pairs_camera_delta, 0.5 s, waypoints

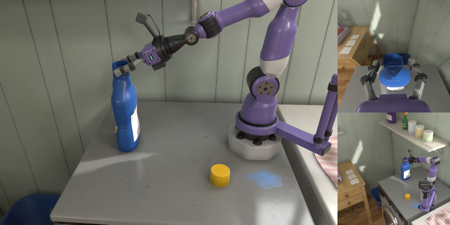R -131 -123 768, -90 34 27, 8 -50 86, 67. Camera 529, -3 -86 -50

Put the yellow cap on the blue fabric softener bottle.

position x=+0 y=+1 z=+0 rotation rx=+0.0 ry=+0.2 rz=+0.0 grip=+1
